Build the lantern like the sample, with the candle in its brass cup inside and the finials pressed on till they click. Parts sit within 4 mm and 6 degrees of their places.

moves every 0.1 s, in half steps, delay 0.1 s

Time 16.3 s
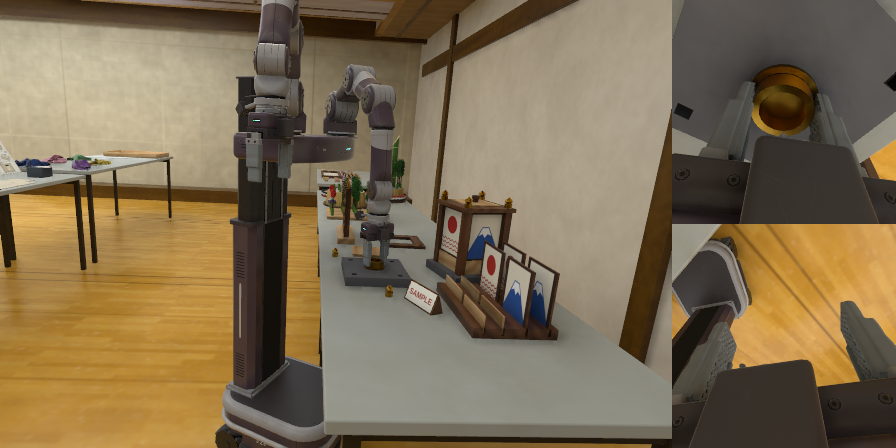C512 R465529465500600501456501410094e463419511 L534603559500600500411500454050e529477572

L499506503
L499498503
hold
hold
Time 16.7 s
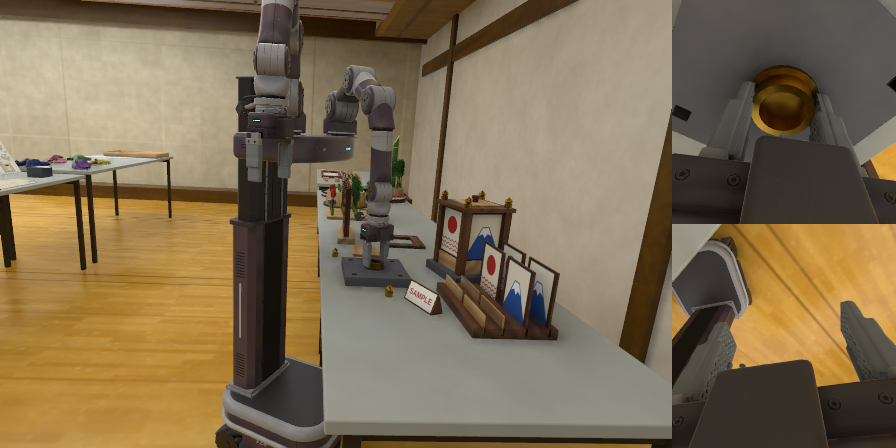C512 R465529465500600501456501410094e463419511 L534604559500600500411500454050e529478572

hold
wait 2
L501498502500500500516
hold
hold
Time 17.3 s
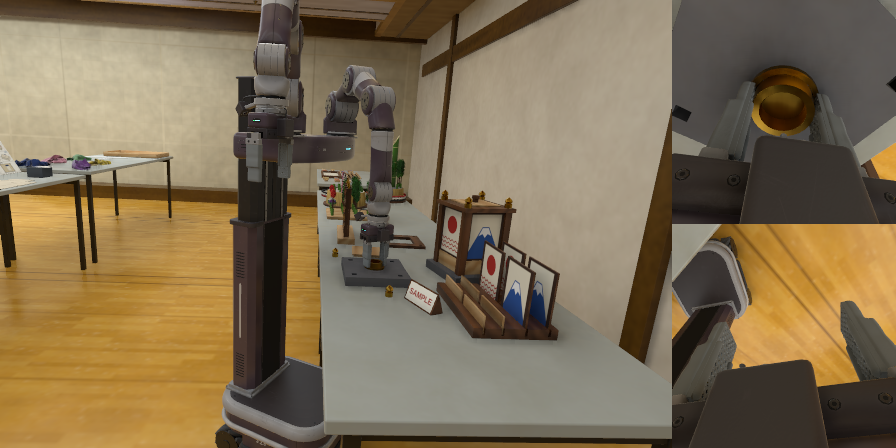C512 R465529465500600501456501410094e463419511 L534604559500600500411500454061e529478572

hold
hold
hold
L499470503
L502442508
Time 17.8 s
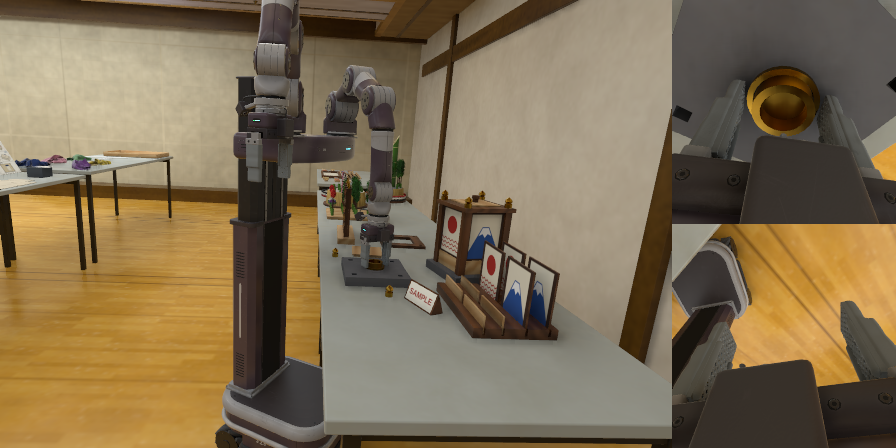C512 R465529465500600501456501410094e463419511 L534603559500600501411500454066e529478572

L521434534500498500500
L541440565500496500497
L557462588500494500500
Re501500497 L567486601500494500500e564484570
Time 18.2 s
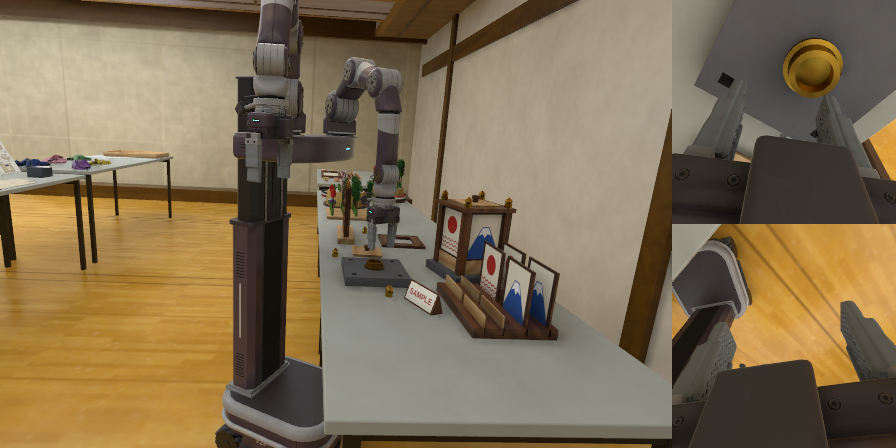C512 R465529465500600501456501410094e463419511 L539591566500600500412500453063e533465577

L570498606501494502500e562496586
Re500502500 L573498607503492501500e555500598
L572498605502492499500
L571498604502494499497
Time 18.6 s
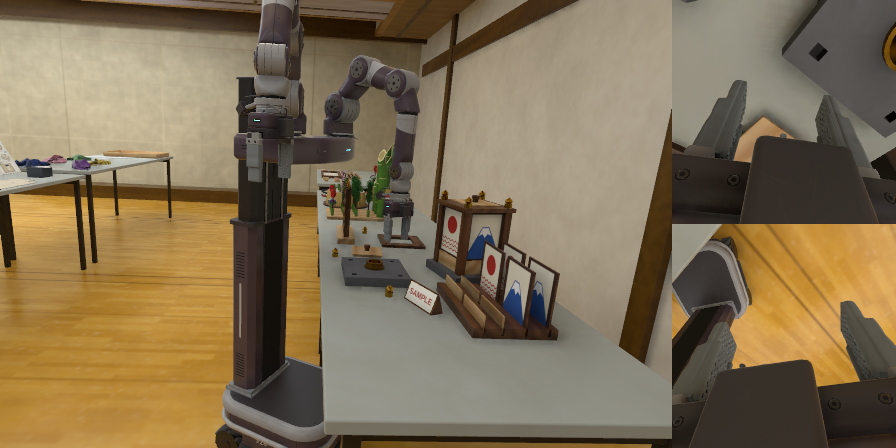C512 R466529465500600501456501410094e463419511 L553590588500600499414499448063e549463593

L572498605502494499500
L574498606502492499500
L574498606502492499500
L572498605502494499500
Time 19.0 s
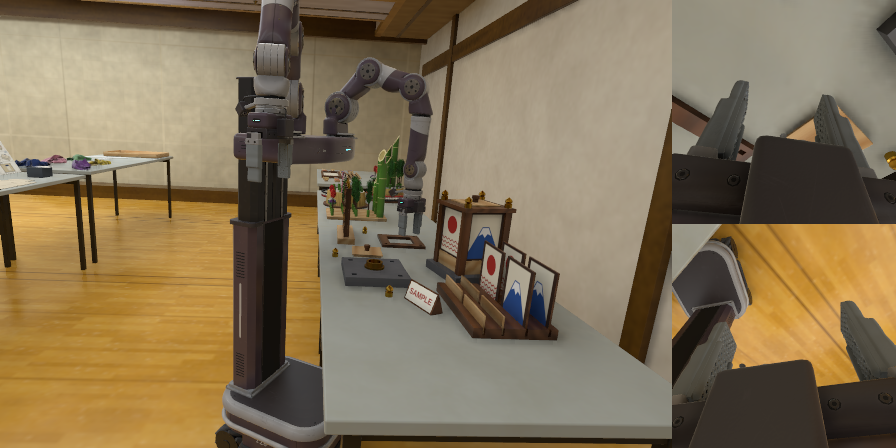C512 R465529465500600501456501410094e462419510 L570590613500600499418499443060e562463614

L572496605504494498500
L568496598504494498500
L553498575502494499497
L535498550502496499497
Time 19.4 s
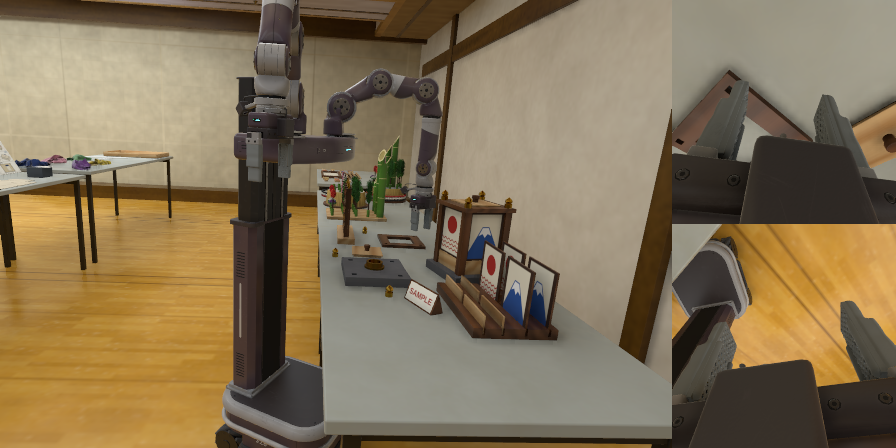C512 R465529465500600501456501410094e462419511 L584590634500600499420499440058e575463633

L528498536502498499500
L524498533502498499500
L521498534
L522498532500498500500
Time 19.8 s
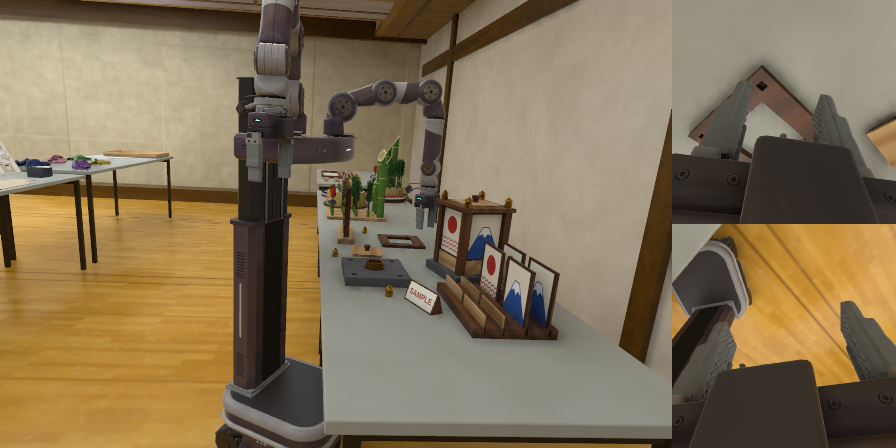C512 R465529465500600501456501410094e462419511 L589590642500600500421501438057e579463641

L526498536
L543498564498496501500
L561498588496494502500
L567498601498494501500
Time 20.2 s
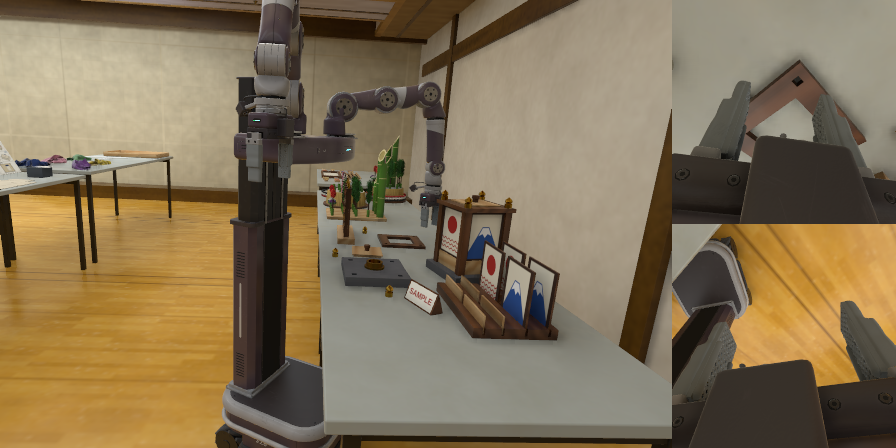C512 R465529465500600501456501410094e462419511 L597590653500600500423500436057e580464649

L568498607502494499500
L566498604502492499500
L564498598502492499500
L551500580
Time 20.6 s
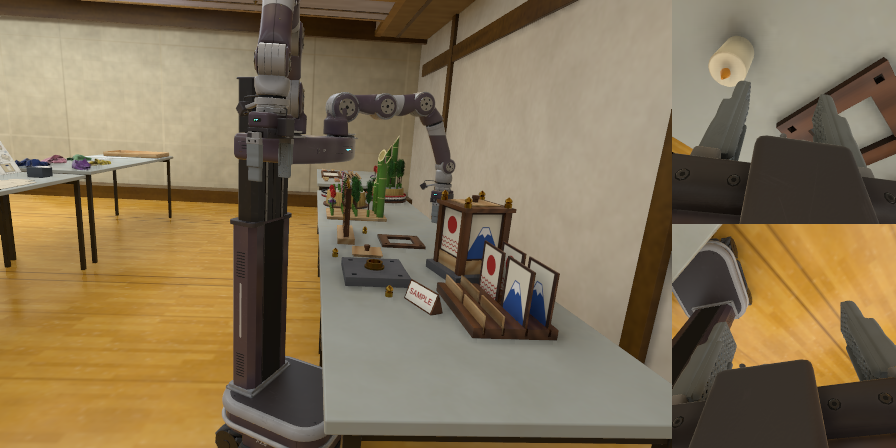C512 R466529465500600501456501410094e462419511 L613590676499600499426499432057e578472663

L536500558502498499500
L519498531
hold
hold
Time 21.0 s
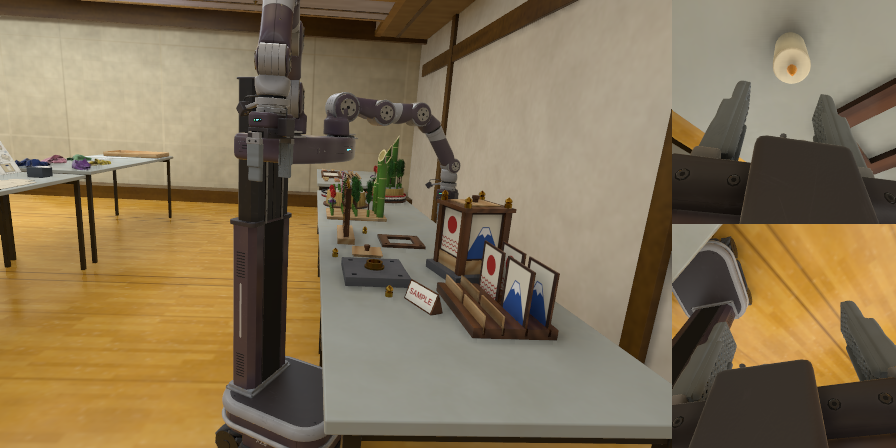C512 R466529465500600501456501410094e462419511 L620590686499600499428499431057e576481669

hold
hold
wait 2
L497500499
hold
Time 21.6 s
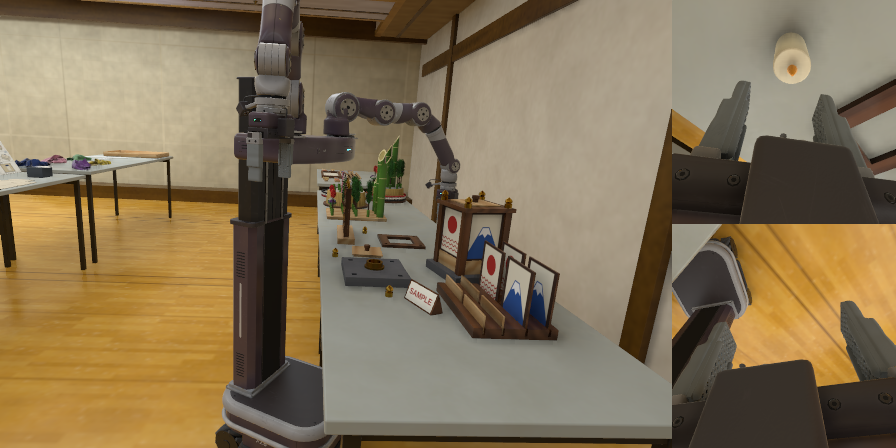C512 R466529465500600501456501410094e463419511 L620590686500600500428500431057e576481668

L497498499
hold
hold
L500498496500486500500
L504496489500472500500
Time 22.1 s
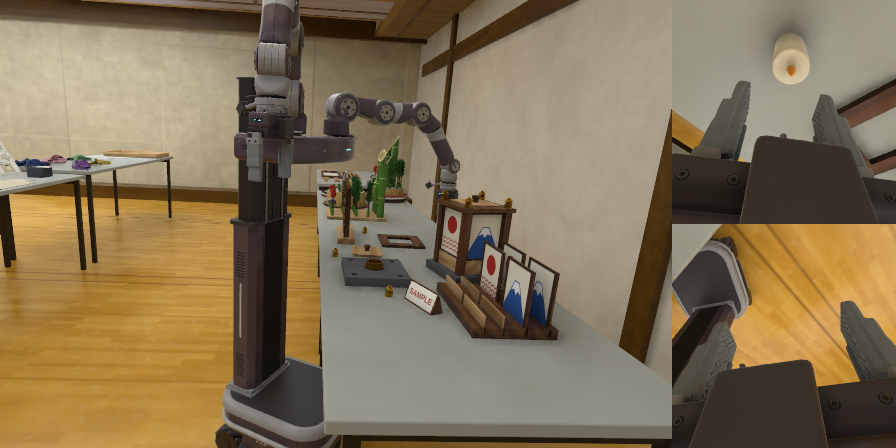C512 R466529465500600501456501410094e463419511 L619590686500600500428500431057e576481668

L507496488499470498500
L507496488499470498500
L505496487500470500500
L506496489500472500500
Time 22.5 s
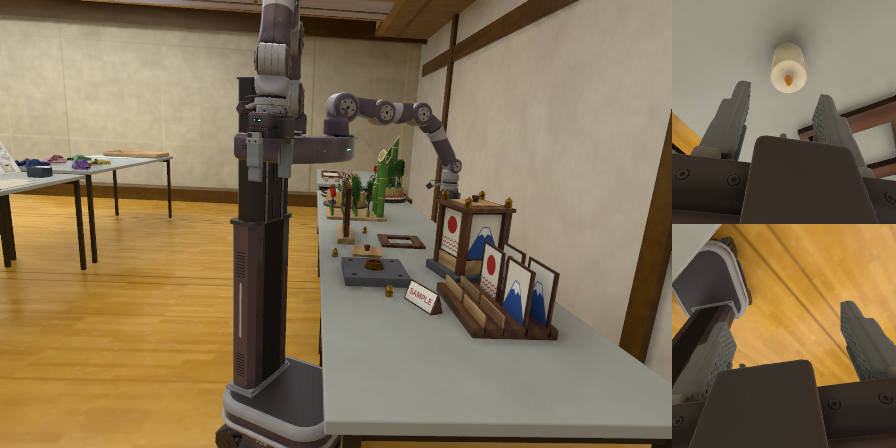C512 R466529465500600501456501410094e463419511 L621590683500600500444500417057e577481667

L504498494500482500500
hold
hold
hold
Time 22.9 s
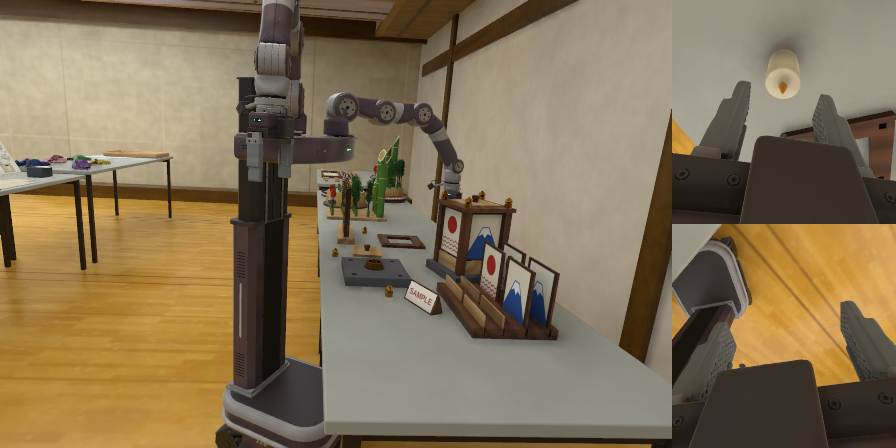C512 R466529465500600501456501410094e462419511 L622590682500600500457500410057e578481666

L498518501
L498540501500502500500
L498550501
L498550501
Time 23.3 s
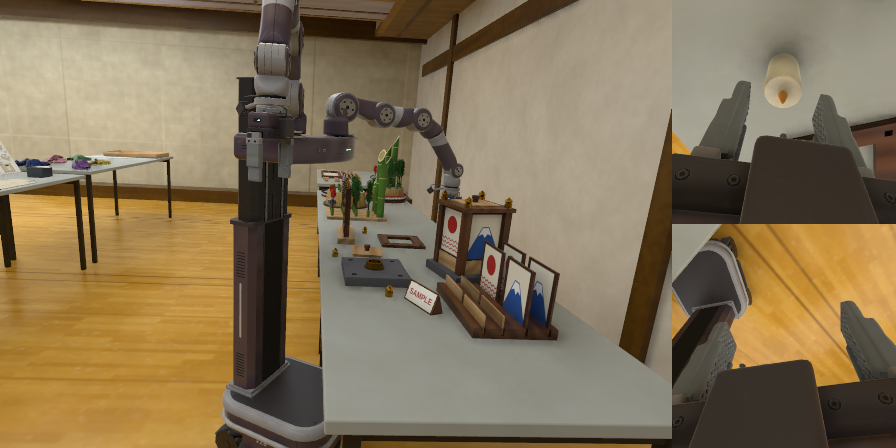C512 R466529465500600501456501410094e463419511 L622596682499600500456500410057e577486665

L498544501
L498536501
L497520499
L497506499
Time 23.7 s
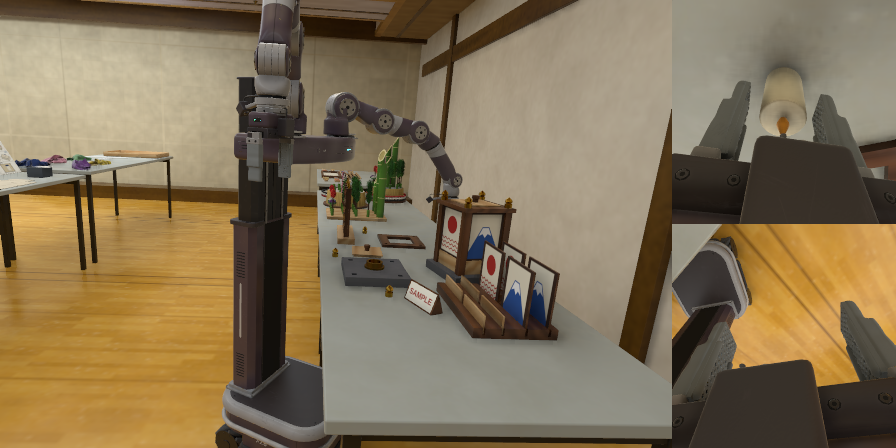C512 R466529465500600501456501410094e462419511 L622605682499600500456499410057e576498665

hold
L498498501499500498460
L498498501499500498460
L498498501500500500460
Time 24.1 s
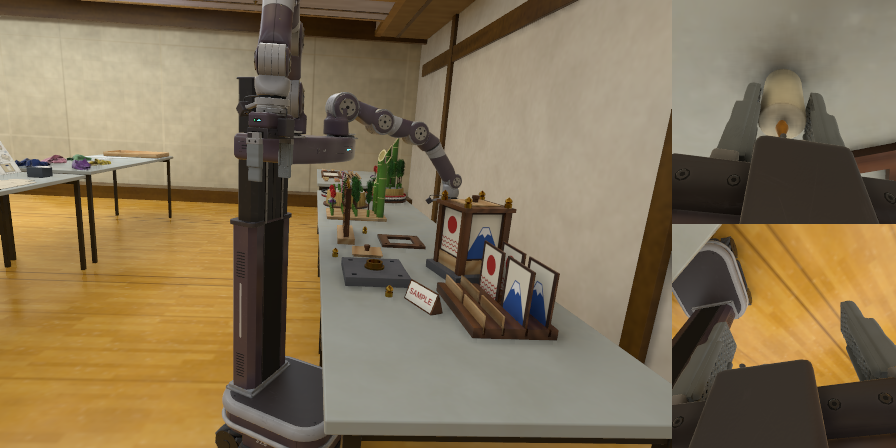C512 R466529465500600501456501410094e463419511 L622605682500600500456500410036e575499665

hold
hold
hold
L497476499
L496452495
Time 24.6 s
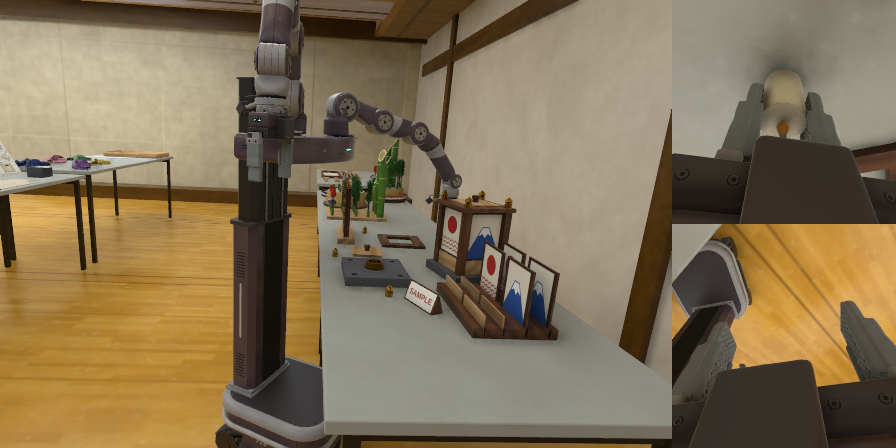C512 R466529465500600501456501410094e463419511 L622605682500600500456500410036e575499665

L483436477
L464438453
L445456426500498500500
L430480407
